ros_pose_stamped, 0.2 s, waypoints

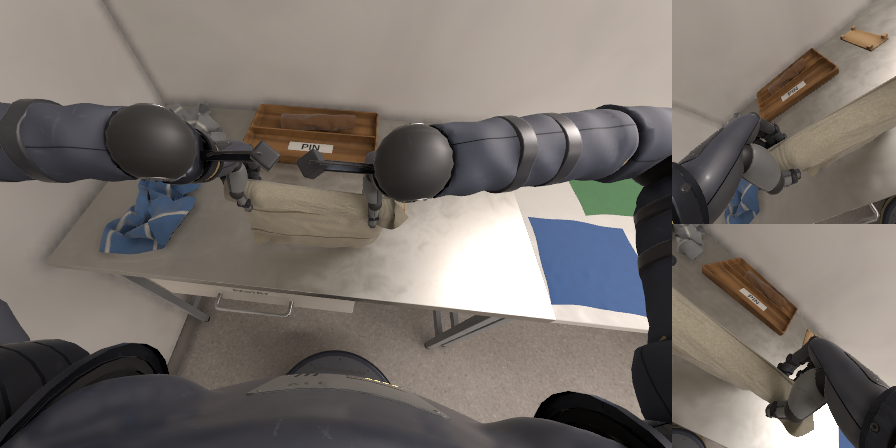R 415 -28 1092, 1 1 -100, 100 3 1, 36, tips 13 3 124, 24 55 127, 9 54 128, -13 55 122, -27 54 109. L 409 193 1097, -1 0 -100, -100 -3 1, 30, tips 18 -18 124, 21 -63 126, 4 -63 127, -13 -64 122, -27 -55 110. Base. Head 6 57. Camera 120 7 1466, 54 5 -84, 10 -100 0
right_pose: {position: {x: 0.4147, y: -0.0285, z: 1.0924}, orientation: {x: 0.697, y: 0.717, z: 0.005, w: 0.001}}
right_gripper: {position: 0.0364}
right_thumb: {thumb_x: 0.0134, thumb_y: 0.0032, thumb_z: 0.1243}
right_index: {index_x: 0.0240, index_y: 0.0551, index_z: 0.1271}
right_middle: {middle_x: 0.0090, middle_y: 0.0540, middle_z: 0.1284}
right_ring: {ring_x: -0.0128, ring_y: 0.0552, ring_z: 0.1222}
right_little: {little_x: -0.0274, little_y: 0.0537, little_z: 0.1086}
left_pose: {position: {x: 0.4089, y: 0.1932, z: 1.0966}, orientation: {x: 0.717, y: -0.697, z: -0.003, w: 0.002}}
left_gripper: {position: 0.0301}
left_thumb: {thumb_x: 0.0179, thumb_y: -0.0180, thumb_z: 0.1243}
left_index: {index_x: 0.0212, index_y: -0.0634, index_z: 0.1261}
left_middle: {middle_x: 0.0040, middle_y: -0.0629, middle_z: 0.1271}
left_ring: {ring_x: -0.0128, ring_y: -0.0640, ring_z: 0.1218}
left_little: {little_x: -0.0275, little_y: -0.0552, little_z: 0.1096}
base: {forward: 0.0000, left: 0.0000, turn_left: 0.000}
head: {pan: 0.098, tilt: 1.000}

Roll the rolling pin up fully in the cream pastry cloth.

right_pose: {position: {x: 0.4141, y: -0.0296, z: 1.0887}, orientation: {x: 0.698, y: 0.716, z: 0.003, w: 0.001}}
right_gripper: {position: 0.0208}
right_thumb: {thumb_x: 0.0178, thumb_y: 0.0517, thumb_z: 0.1143}
right_index: {index_x: 0.0182, index_y: 0.0306, index_z: 0.1162}
right_middle: {middle_x: 0.0050, middle_y: 0.0379, middle_z: 0.1202}
right_ring: {ring_x: -0.0122, ring_y: 0.0509, ring_z: 0.1203}
right_little: {little_x: -0.0273, little_y: 0.0531, little_z: 0.1083}
left_pose: {position: {x: 0.4091, y: 0.1933, z: 1.0975}, orientation: {x: 0.718, y: -0.696, z: -0.003, w: 0.000}}
left_gripper: {position: 0.0151}
left_thumb: {thumb_x: 0.0181, thumb_y: -0.0528, thumb_z: 0.1142}
left_index: {index_x: 0.0201, index_y: -0.0435, index_z: 0.1191}
left_middle: {middle_x: 0.0046, middle_y: -0.0491, middle_z: 0.1209}
left_ring: {ring_x: -0.0120, ring_y: -0.0597, ring_z: 0.1205}
head: {pan: 0.098, tilt: 0.998}
